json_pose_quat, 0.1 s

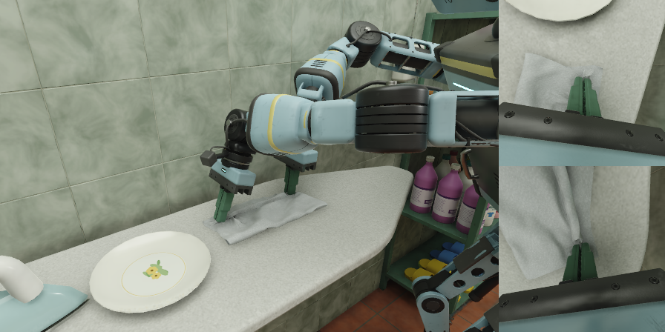R 549 39 897, 10 5 -99, 71 -71 4, 2. L 696 198 901, 26 27 -93, 71 -70 -1, 2. Camera 504 785 1287, 18 -90 -40, -98 -19 -3
{"right": {"position": [0.549, 0.039, 0.897], "rotation": [0.003, -0.922, -0.383, -0.057], "gripper": 0.002}, "left": {"position": [0.696, 0.198, 0.901], "rotation": [0.076, -0.906, -0.378, -0.175], "gripper": 0.002}}

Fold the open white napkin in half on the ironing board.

{"right": {"position": [0.550, 0.037, 0.894], "rotation": [0.004, -0.921, -0.387, -0.057], "gripper": 0.017}, "left": {"position": [0.697, 0.196, 0.900], "rotation": [0.075, -0.906, -0.377, -0.179], "gripper": 0.012}}
